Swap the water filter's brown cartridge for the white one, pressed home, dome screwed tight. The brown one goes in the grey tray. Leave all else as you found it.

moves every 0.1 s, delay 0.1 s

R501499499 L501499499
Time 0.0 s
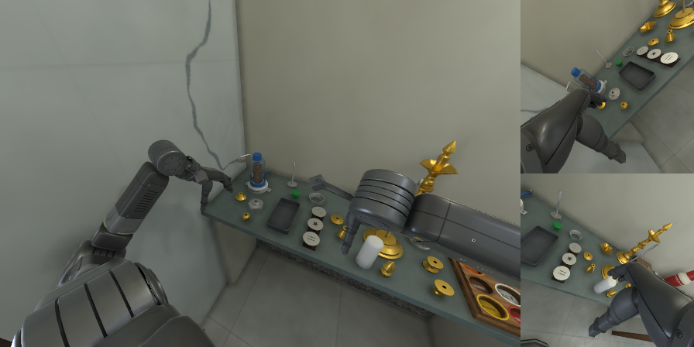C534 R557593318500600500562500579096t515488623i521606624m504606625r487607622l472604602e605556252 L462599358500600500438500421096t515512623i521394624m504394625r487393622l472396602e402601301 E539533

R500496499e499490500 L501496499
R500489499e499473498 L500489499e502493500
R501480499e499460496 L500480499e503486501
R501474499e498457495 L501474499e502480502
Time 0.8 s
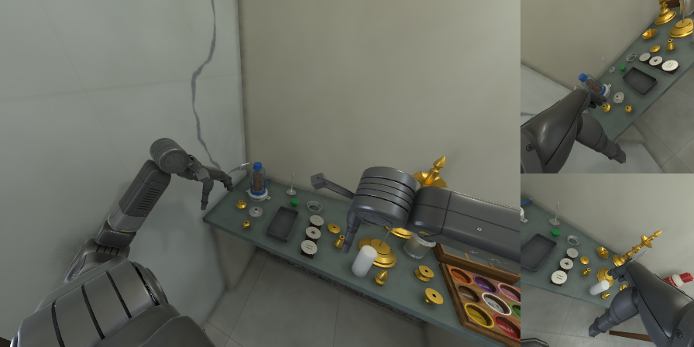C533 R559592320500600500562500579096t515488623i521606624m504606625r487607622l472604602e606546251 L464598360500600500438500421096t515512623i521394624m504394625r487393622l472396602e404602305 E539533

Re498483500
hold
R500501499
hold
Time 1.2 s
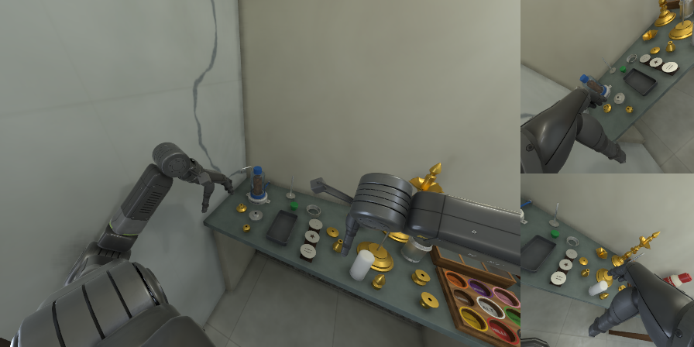C533 R559594320500600500562500579096t515488623i521606624m504606625r487607622l472604602e606543250 L464600360500600500438500421096t515512623i521394624m504394625r487393622l472396602e405603304 E539533

R500498499
L502499499500501500500
L506503498500504499500
L512509496499508499500
L522516493498515497500
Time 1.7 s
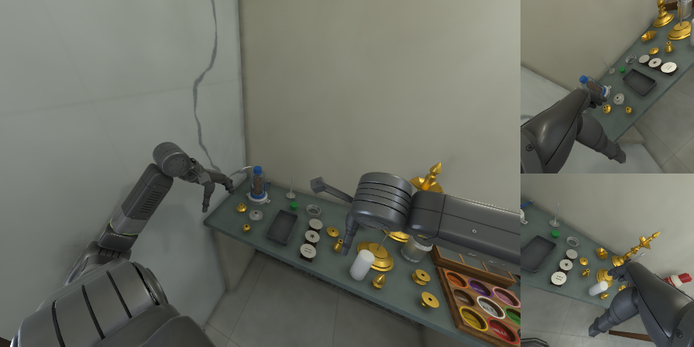C533 R559594320500600500562500579096t515488623i521606624m504606625r487607622l472604602e606543251 L465601360501600500436500423096t515512623i521394624m504394625r487393622l472396602e405603304 E539533

L532521491498522496500
L542523488499528495500
L549522486500531494500
L551518484502532494500e519508514
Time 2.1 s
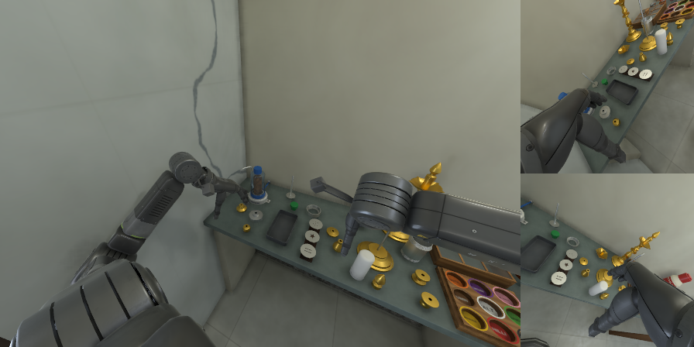C533 R559594320500600500562500579096t515488623i521606624m504606625r487607622l472604602e606543251 L478609357505600496417502445096t515512623i521394624m504394625r487393622l472396602e408606305 E539533

L551513484503532494500e523507518
L550508483504532496500e527504522
L547505483504533499500e532501526
L541503484504532502500e536499527
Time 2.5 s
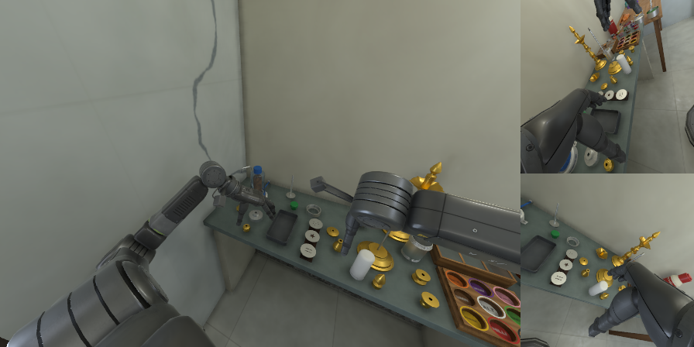C533 R559593320500600500562500579096t515488623i521606624m504606625r487607622l472604602e606543251 L499616351509599496401509488096t515512623i521394624m504394625r487393622l472396602e417608312 E539533

L535502485504532505500e539497527
L527501487505531508500
L521502489504530511500
L517501491503529512500e536484524
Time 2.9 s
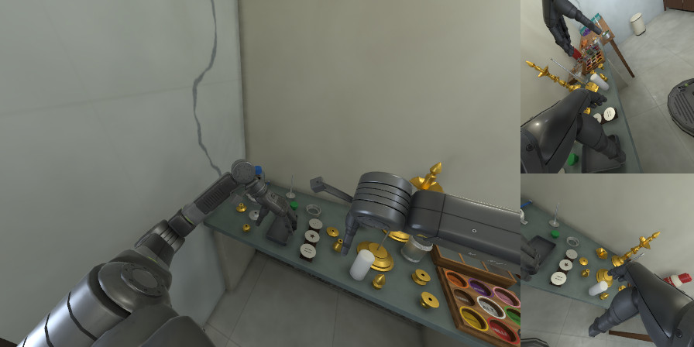C533 R559594320500600500562500579096t515488623i521606624m504606625r487607622l472604602e606543250 L513618345501600499406501535096t515512623i521394624m504394625r487393622l472396602e433606324 E539533

L515501492502528512500e531475525
L515501493502527511500e529473523
L517502492501526510500e531476518
L520502490500526508500e535477515
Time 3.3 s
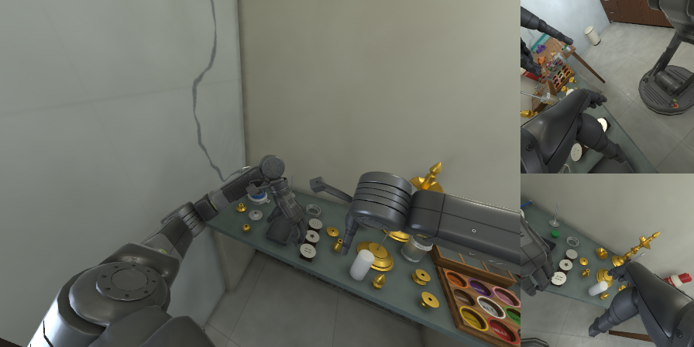C533 R558594320500600500562500579096t515488623i521606624m504606625r487607622l472604602e605543251 L519619342484599506429485569096t515512623i521394624m504394625r487393622l472396602e447597334 E539533

L522501490499525506500e534478512
L521501490499523505500e532478510
L518500492500520503500e527481507
L513499494500514501500e519486504
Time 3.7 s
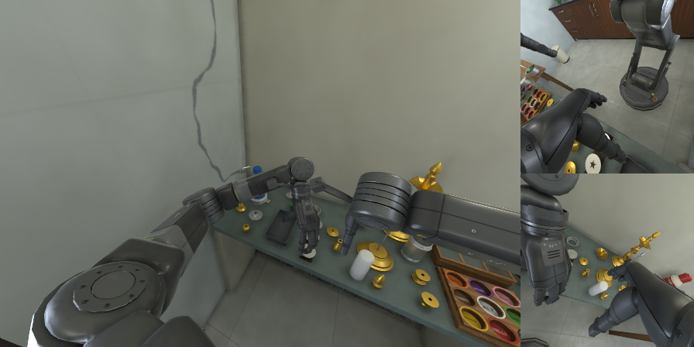C533 R558594320500600500562500579096t515488623i521606624m504606625r487607622l472604602e605543251 L527620339477597512461480590096t515512623i521394624m504394625r487393622l472396602e461588339 E539533

L508499495500508501500e511492502
hold
hold
hold
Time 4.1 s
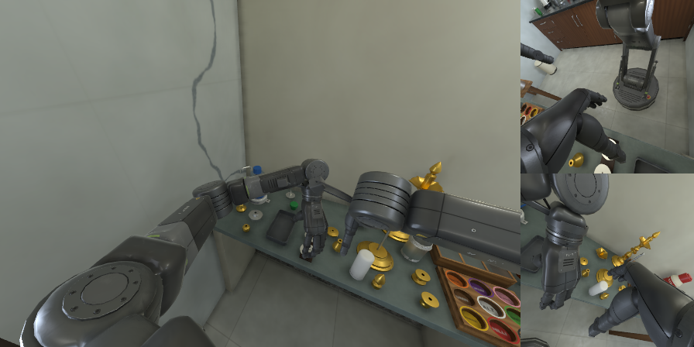C533 R558594320500600500562500579096t515488623i521606624m504606625r487607622l472604602e605543251 L531620338477596515475479594096t515512623i521394624m504394625r487393622l472396602e466583341 E539533

L500499499
B501500501
B505499506
B513498514
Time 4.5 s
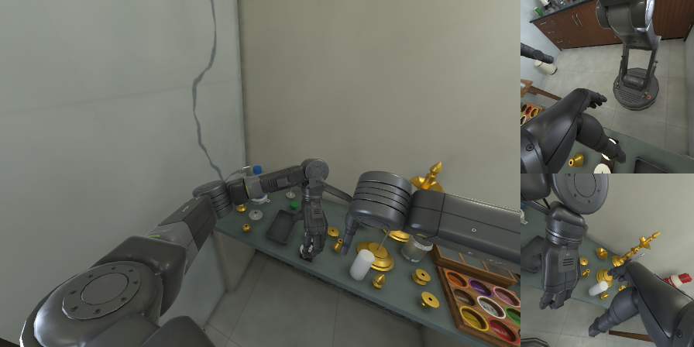C533 R558593320500600500562500579096t515488623i521606624m504606625r487607622l472604602e605543251 L531620338477596515474479594096t515512623i521394624m504394625r487393622l472396602e466583341 E539533

B522497524
B530496533
B537495541
B543494547
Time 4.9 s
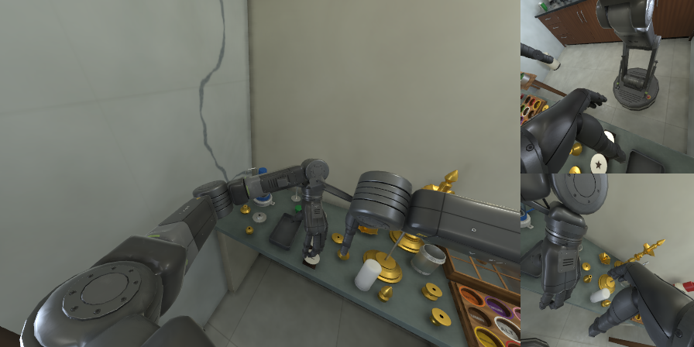C533 R559593321500600500562500579096t515488623i521606624m504606625r487607622l472604602e606543252 L532619339478596516474479594096t515512623i521394624m504394625r487393622l472396602e468584342 E539533

B549494553
B553494558
B556494562
B558493564
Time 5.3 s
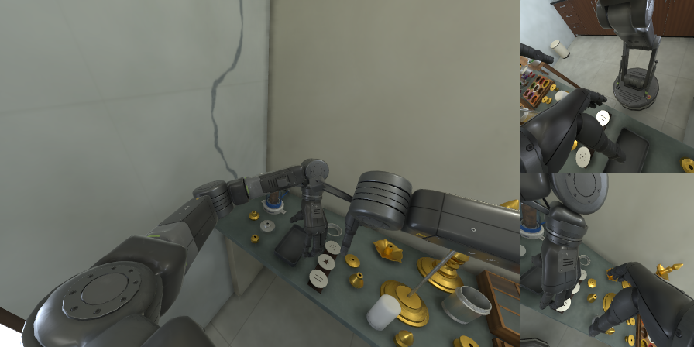C533 R558593321500600500562500579096t515488623i521606624m504606625r487607622l472604602e605543251 L531620339477596515474479594096t515512623i521394624m504394625r487393622l472396602e467584342 E539533

B559493565
B558494564
B556494562
B554494560
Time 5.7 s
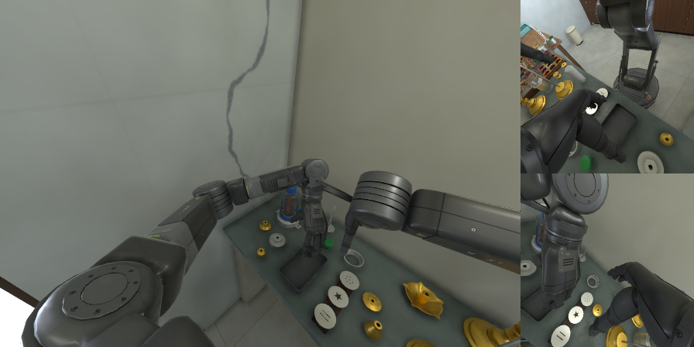C533 R558594320500600500562500579096t515488623i521606624m504606625r487607622l472604602e604543251 L531620338477596515474479594096t515512623i521394624m504394625r487393622l472396602e466584341 E539533

B550494556
B546494550
B539495543
B532496535
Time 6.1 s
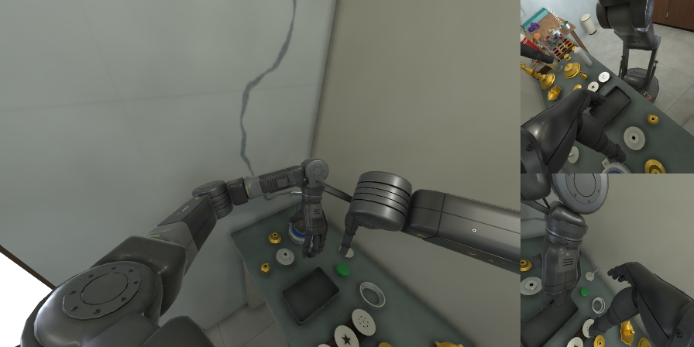C533 R558594320500600500562500579096t515488623i521606624m504606625r487607622l472604602e604543250 L531620338477596515474479594096t515512623i521394624m504394625r487393622l472396602e466584340 E539533

B524497527
B517497519
B508498509
hold
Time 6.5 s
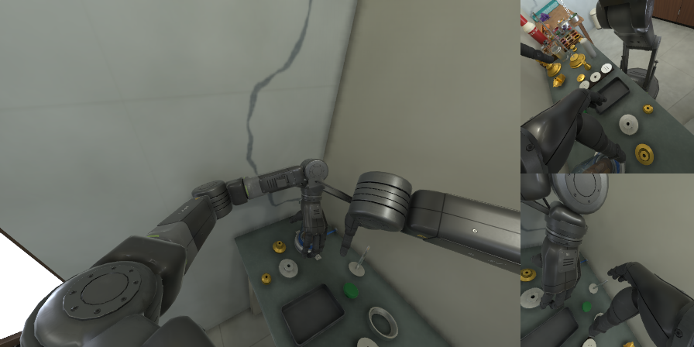C533 R558593319500600500562500579096t515488623i521606624m504606625r487607622l472604602e604542250 L531620337477596515474479594096t515512623i521394624m504394625r487393622l472396602e465583340 E539533

hold
hold
hold
hold
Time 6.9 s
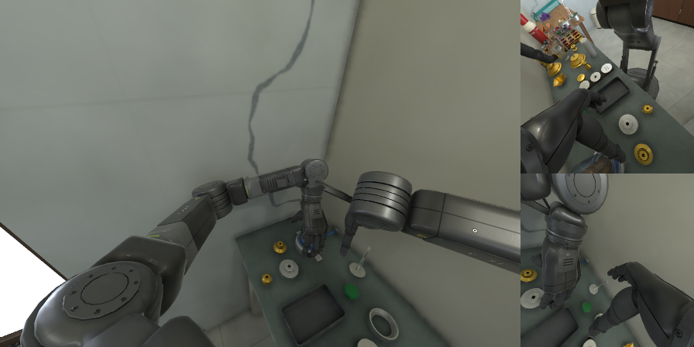C533 R558593320500600500562500579096t515488623i521606624m504606625r487607622l472604602e605543251 L531619338478596515474479594096t515512623i521394624m504394625r487393622l472396602e466584341 E539533

hold
hold
hold
hold
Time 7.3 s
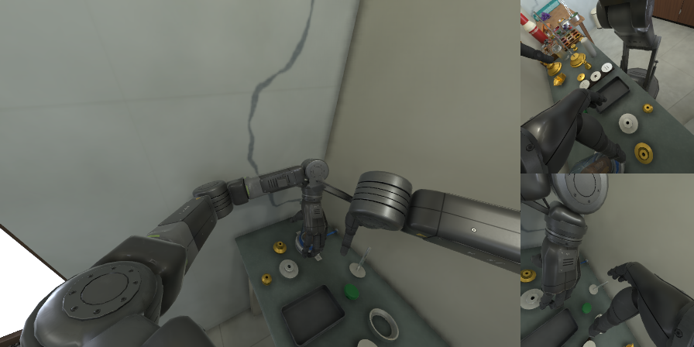C533 R558594320500600500562500579096t515488623i521606624m504606625r487607622l472604602e605543250 L531620338477596515474479594096t515512623i521394624m504394625r487393622l472396602e466583340 E539533

hold
E497501
E480509
E450523
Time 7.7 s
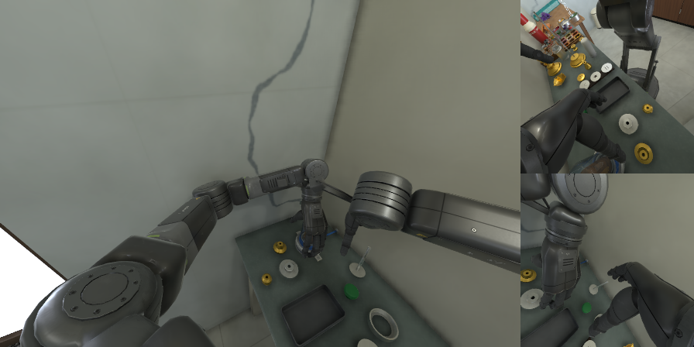C533 R558593320500600500561500579096t515488623i521606624m504606625r487607622l472604602e605543251 L531620338477596515474479594096t515512623i521394624m504394625r487393622l472396602e466583341 E538533

E416540
E389552
E376559
E378557
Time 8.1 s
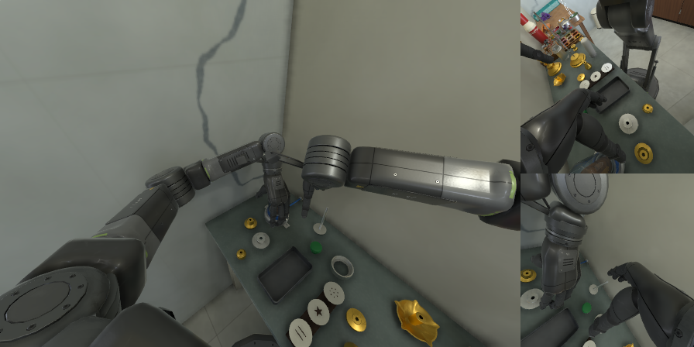C541 R528590334500600500536500593096t515488623i521606624m504606625r487607622l472604602e593539281 L497616343474596508448479583096t515512623i521394624m504394625r487393622l472396602e434580326 E522541

E397549
E429533
hold
hold
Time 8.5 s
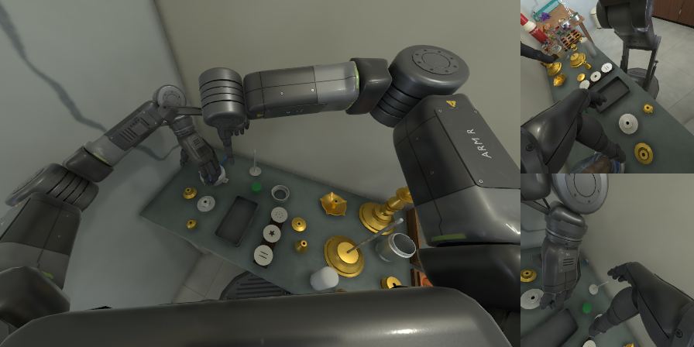C553 R476585337500600500490500599096t515488623i521606624m504606625r487607622l472604602e558534320 L444611331473596495416479550096t515512623i521394624m504394625r487393622l472396602e396575288 E495553

hold
hold
hold
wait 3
Li501500500r500511501l500502501
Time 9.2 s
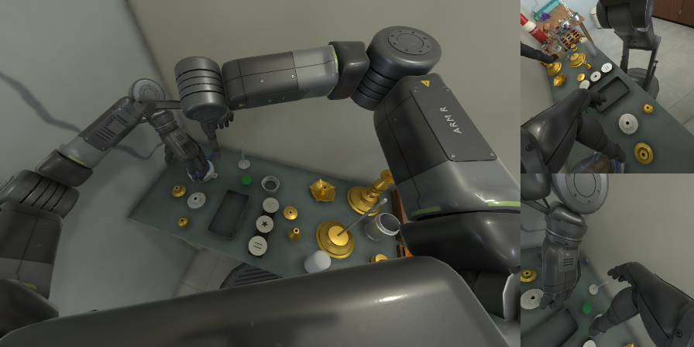C555 R470585336500600500484500599096t515488623i521606624m504606625r487607622l472604602e553534323 L439611328474596494413479545096t515512623i521394624m504394625r487393622l472396602e393575282 E492555

Li502500500m501500500r500542494l502524507
Li502500500m502500500r502563467l506554496
Lr503549448l507560468
Lr502521458l505536455
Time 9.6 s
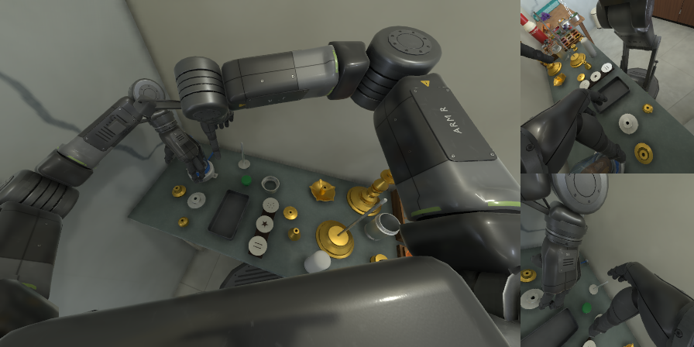C555 R470585336500600500484500599096t515488623i521606624m504606625r487607622l472604602e553534323 L439611328474596494413479545096t515512623i523395624m505394625r489451601l476440605e393575282 E492555

Ll501510466
Ll500499485
Li500502501r500499495
R508499500 L501494505501506500500t500494501i500509501m500506500r500499496l501499497e503491506
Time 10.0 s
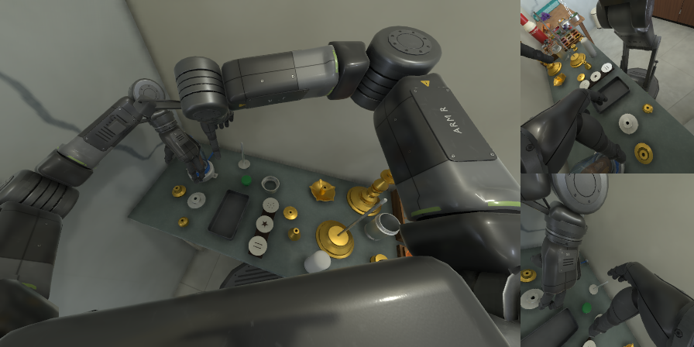C555 R470585336500600500484500599096t515488623i521606624m504606625r487607622l472604602e553534323 L439611328474596494413479545096t515512623i523395624m506394625r490461570l478462562e393575282 E492555

R519499502 L499487515502514499500t500489501i500514501m500512500e507478514
R530499504 L498478527504523498500t500488501i501511500m500512500l500500499e513465522
R538499505 L496472536505531497500t500494500i501503500m500505500e520457526
R536499504 L495470541505536495500t500495500i500502500m500505500e527452527
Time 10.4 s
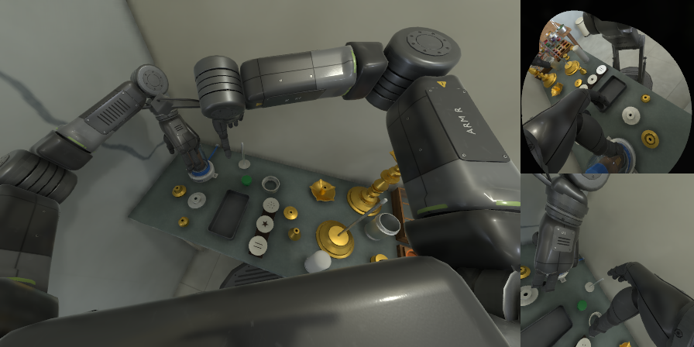C555 R479585337500600500484500599096t515488623i521606624m504606625r487607622l472604602e560534323 L438605337475597504426479564078t515500624i524409626m506406625r490460566l479461560e396567288 E492555

R529499503 L494471543505537495500t500493501i500503500r500500499e533455524
R518499501 L493478540504535495500t501479500i499511500m500510499r500500497l501499498e537461522
L494489533503530495500t500495500i500502500m500503500r500500499l501500500e537474517
Re500500500 L495502524503521496500t500506499i500497500m500498500r500500501l500500501e529488512
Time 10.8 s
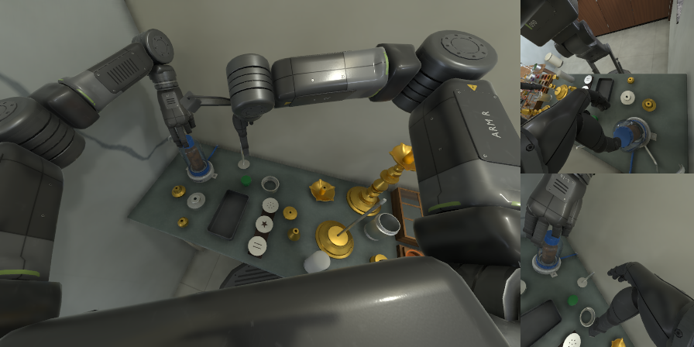C555 R489585339500600500484500599096t515488623i521606624m504606625r487607622l472604602e571535321 L435595355489598519465479591057t516486625i523415626m506413625r490460564l479461558e408548298 E492555

L497513513502513498500
L498515505i500497500
L500507501501502500500
hold
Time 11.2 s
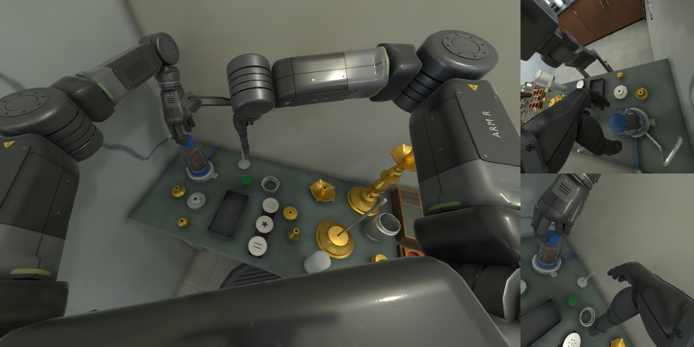C555 R489585339500600500484500599096t515488623i521606624m504606625r487607622l472604602e572535321 L434600361495597522480478595071t515496624i524410626m506410625r490460566l478461560e416546301 E492555

hold
L500499498500500500500
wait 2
R501498498
hold
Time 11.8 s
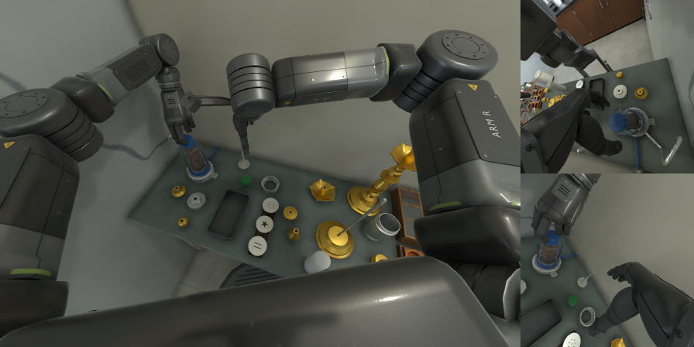C555 R489585339500600500484500599096t515488623i521606624m504606625r487607622l472604602e572535321 L434600361495597522480477595072t515496624i524410626m506410625r490460566l478461560e416547301 E492555

hold
L501501499t500498500i500499499m500501500
L500509499t500494500i500505499m500505500
L500519499t500494500i500510500
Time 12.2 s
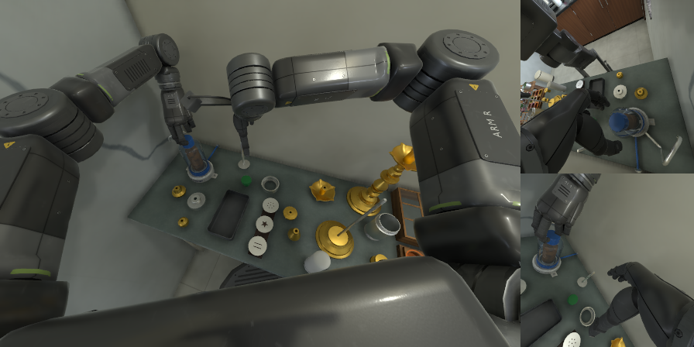C555 R489584339500600500484500599096t515488623i521606624m504606625r487607622l472604602e572534321 L434600361495597522480477595071t515496624i524410625m506410625r490460566l478461560e416547301 E492555

L499523498t500494500i500506500m500505500
L499521499t500495500i500505500m500505500
L499512499i500502500m500505500
Lt500495500i500503500m500502500l501500499
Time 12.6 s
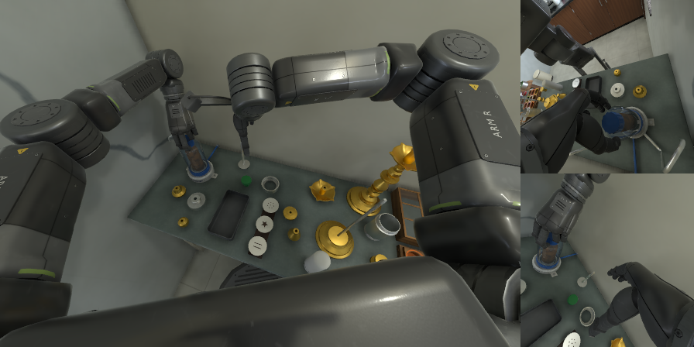C555 R489584339500600500484500599096t515488623i521606624m504606625r487607622l472604602e572534321 L433609361495597522480477595057t515489624i524418625m506416625r490460566l478461560e416552301 E492555

L501499498t501483498i499509499m500507499r500500498l501500498
Lt499500500i500500501m500501500r500500501l501500500
Lt499505500i500497500r500500501l500500501
Lt499503501i501502501m501502501r500500501
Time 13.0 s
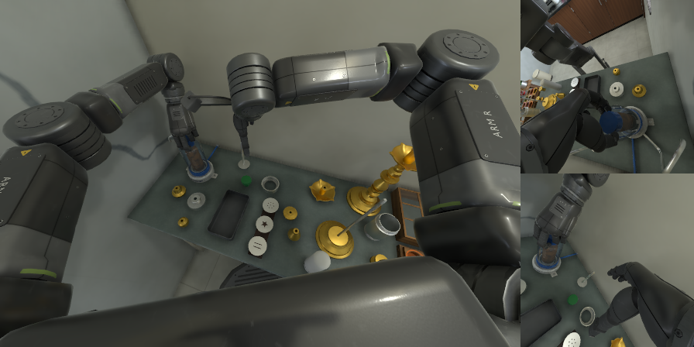C555 R489584339500600500484500599096t515488623i521606624m504606625r487607622l472604602e572534321 L433610361495597522480477595043t516481624i523424625m506422625r490460565l479461559e416552301 E492555

Li500505500m500504500
Li500505500m500505500
Li500506500m500505500
Li500506500m500505500
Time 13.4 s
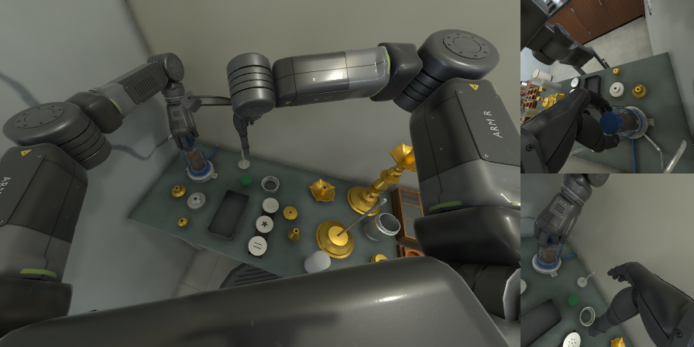C555 R489584339500600500484500599096t515488623i521606624m504606625r487607622l472604602e572534321 L433610361495597522480477595044t515485625i524426626m506424625r490460566l479461560e416552301 E492555

Li500501500m500505500
Lt500496499i500503499m500501499
Lt501484497i499509498m500506498r500500498l500500498
Lt502473493i498515496m500512495r500500497
Lt503465489i498520494m499517494r500500497l501500497
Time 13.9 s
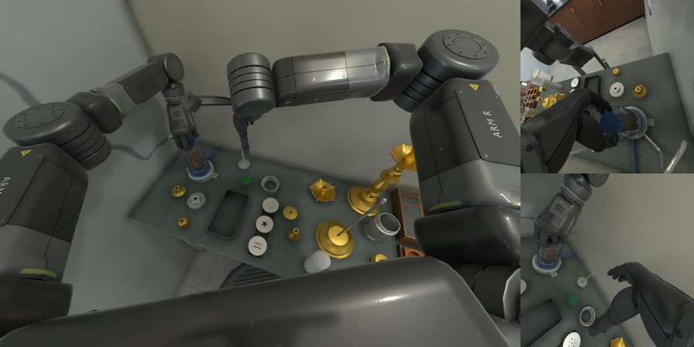C555 R489584339500600500484500599096t515488623i521606624m504606625r487607622l472604602e572534321 L433610361495597522480477595039t515482624i524428626m506428625r490460566l479461559e416552302 E492555

Lr500500497
L501498499500496500500t504466489i497520494m499518494r500500497l501499497
L501498499500491500500m500517494r500500497
L501498499500485500500t505466489r500500497l500500498
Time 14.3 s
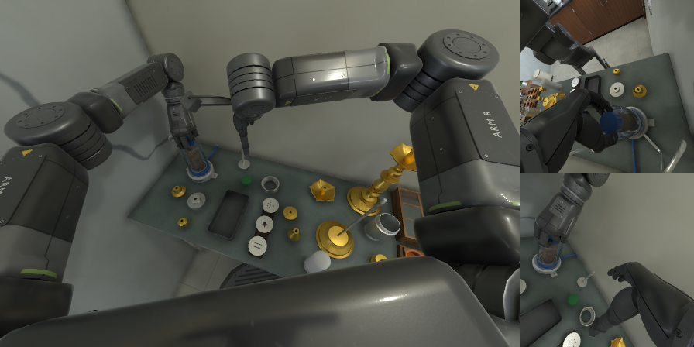C555 R489584339500600500484500599096t515488623i521606624m504606625r487607622l472604602e572534321 L433610361495598522478478595036t513480624i524429625m506429625r490460562l479460556e417552301 E492555

L502498499501478500500t507466489r500499497l500500498
L503498500501469500500e490499496
L503498501501462500500t512466489m499518493r500499498l500499498
L504498501501458500500
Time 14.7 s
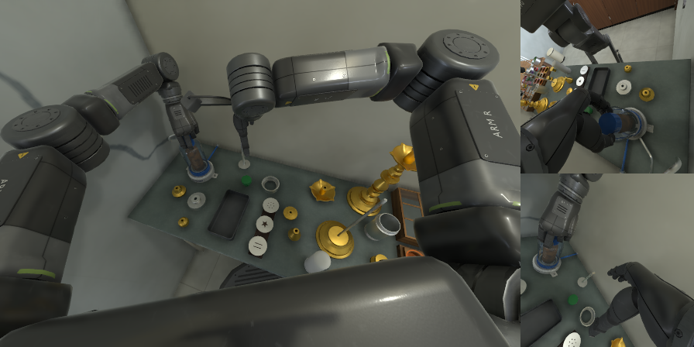C555 R489584339500600500484500599096t515488623i521606624m504606625r487607622l472604602e572534321 L433610360488598518451478584035t506480623i524431625m507428625r490459558l479460553e414553301 E492555

L504498502501457500500t518466489i497517495m498520493r500499498
L503498502501456500500
L501498501501460500500m498518493r499499499l500499499e475500485
L499498499501474500500t506464488i497519494m499516494r499498499
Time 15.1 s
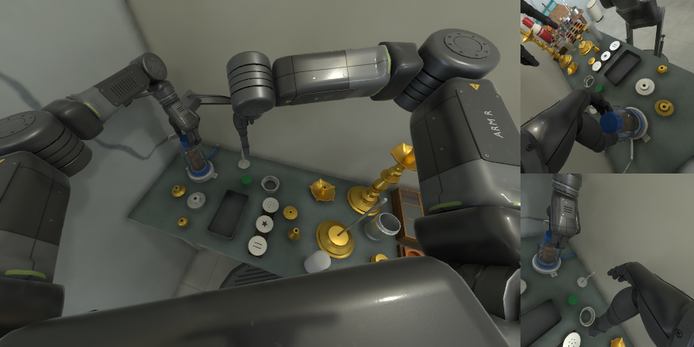C555 R489584339500600500484500599096t515488623i521606624m504606625r487607622l472604602e572534321 L434609361479597509412478542036t516481624i524430626m506430625r490458556l478459552e406554297 E492555

R500499498 L499498498501490500500
hold
hold
L500499498500488501500t503467490i498519495m500514495
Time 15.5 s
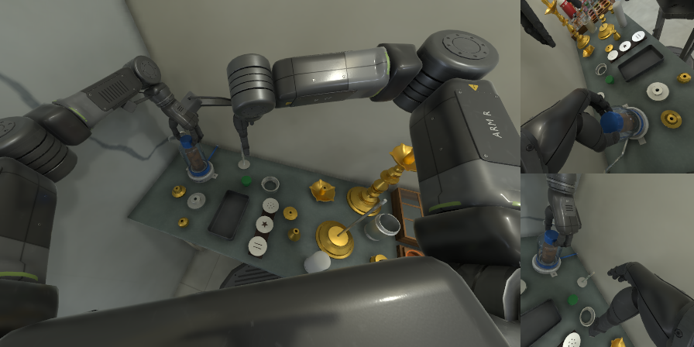C555 R489585339500600500484500599096t515488623i521606624m504606625r487607622l472604602e572535321 L434610361479598504405478521036t517481624i523429626m505430625r490457556l478458551e402554294 E492555

L499498498500475501500t503472492i499516496m500512496
L499498499500461501500t502475493i499515496m500511496e480495487
L499499499500451501500t503477494i499514496m500510496
L498498499500447501500t503479495m500509497
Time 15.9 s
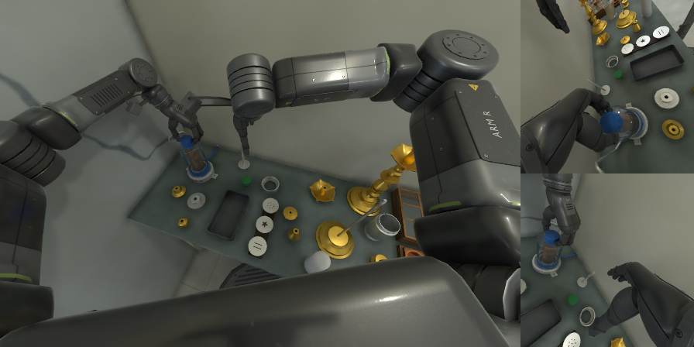C555 R489585338500600500484500599096t515488623i521606624m504606625r487607622l472604602e572534321 L434610361478598497403478489036t516481624i524429626m505430625r490457556l478458551e397553290 E492555

L498498499500446501500t503480496i498512497
L498498499500447501500t504481496e488486490
L499498498500449501500t504482496m500509497
L499498498500449501500
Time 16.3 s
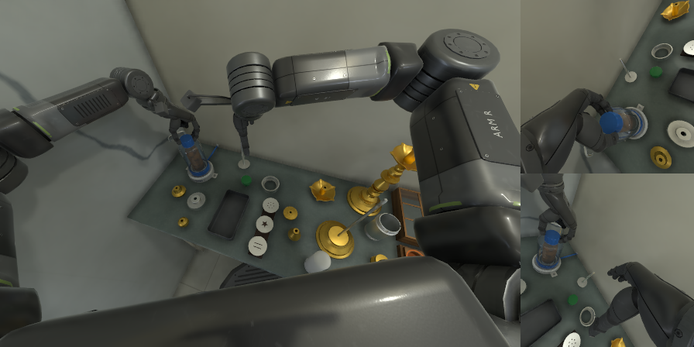C555 R489585339500600500484500599096t515488623i521606624m504606625r487607622l472604602e572534321 L434610361486597482437478425037t515481624i524429626m505429625r490457556l478458551e389550284 E492555

L499498497499450501500
L499498497499449501500e508488507
L499498497499447501500t504483497
L499498496499445501500
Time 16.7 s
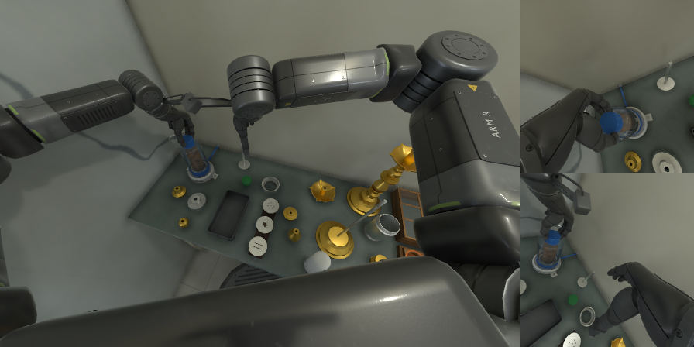C555 R489585338500600500484500599096t515488623i521606624m504606625r487607622l472604602e572535321 L433610361502597477503477403037t515481624i524429626m505429625r490457556l478458551e389545283 E492555

L500498496499444501500e520493516
L500498496499444501500e524495519
L501498496499444501500t502483497m500509498e525497518
L501498496499445501500
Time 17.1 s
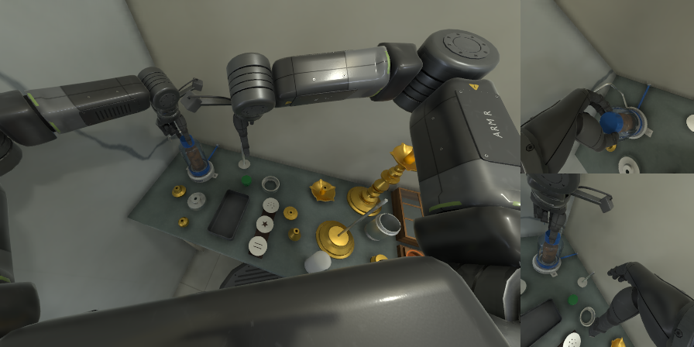C555 R489584338500600500484500599096t515488623i521606624m504606625r487607622l472604602e572534321 L433609361518597486572477435037t516481624i524429626m506429625r490457556l478458551e395542289 E492555

L502498496498444501500
L502498496498444500500
L502498496499445500500e526508515
L503498496499457500500e520504510
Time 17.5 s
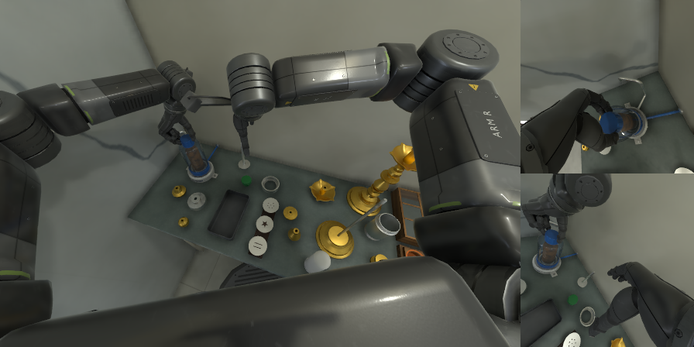C555 R489585339500600500484500599096t515488623i521606624m504606625r487607622l472604602e572534321 L433609361523597502597477507037t515481625i524429626m506429625r490457556l478458551e405544296 E492555

L503498497499477500500
L502498498
L502498499500500500500
hold
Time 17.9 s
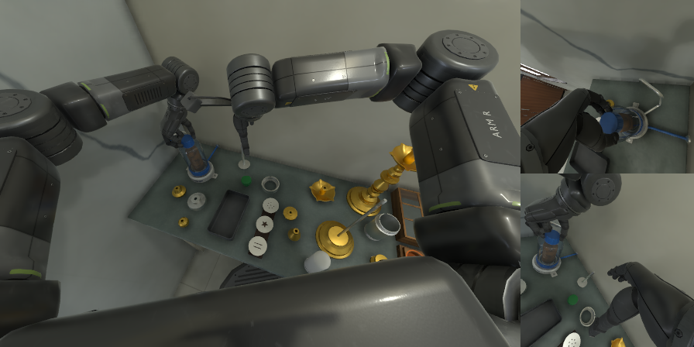C555 R489585339500600500484500599096t515488623i521606624m504606625r487607622l472604602e572535321 L433609361520597510587478544037t515481625i524429626m506429625r490457556l478458551e410545298 E492555

Lt502483496i499512497
Lt501491499i499506499m500504499
Lt499500500i499500500m500501500
L502498499500503499500t500501500i500499500m500499500
L502499499500507499500t500501500i500499500m500499500
L501499500500521500500t500502500i500499500m500498500
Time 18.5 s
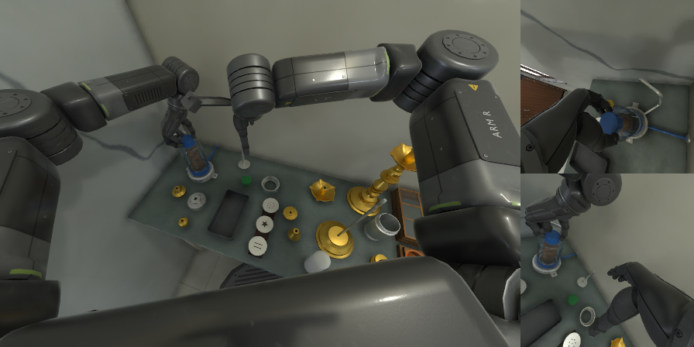C555 R489585339500600500484500599096t515488623i521606624m504606625r487607622l472604602e572535321 L433609361520597510587477543040t515482625i524427626m506428626r490457556l478458551e410545298 E492555

L500499501500541500500t500503500i500498500m500498500
L500499501500556500500t500504500i500495500m500494500r500502504l501502502e477493487
L500499501500561500500t500502499i500495499m501494499l501502503
L501499501501562500500t500501500i500497500r500502507l501502506e473495482
